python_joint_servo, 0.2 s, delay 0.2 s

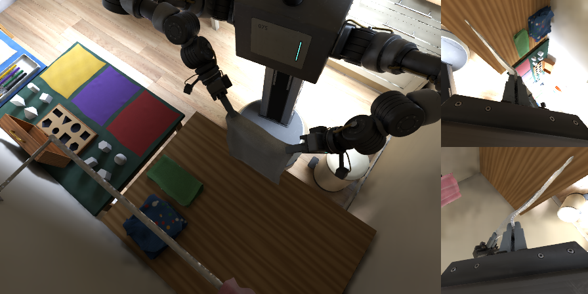R joints 126 33 -99 127 -39 1 62, 464 -17 1207, 32 68 -66, -58 -41 -70, 3. L joints 139 52 -121 116 -37 32 30, 500 195 1210, 20 -65 -74, 53 -57 64, 3. Torso joints 738. Base. Camera 819 195 1949, -29 -24 -93, -47 88 -8
right.servo_j([2.198, 0.582, -1.730, 2.224, -0.689, 0.017, 1.081])
right.gripper.move(0.003)
left.servo_j([2.418, 0.905, -2.107, 2.018, -0.646, 0.556, 0.522])
left.gripper.move(0.003)
torso.move(0.738)
base.move(0.000, 0.000, 0.000)

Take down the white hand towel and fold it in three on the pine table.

right.servo_j([2.208, 0.561, -1.685, 2.298, -0.686, 0.045, 1.251])
left.servo_j([2.463, 0.959, -2.091, 2.095, -0.721, 0.645, 0.598])
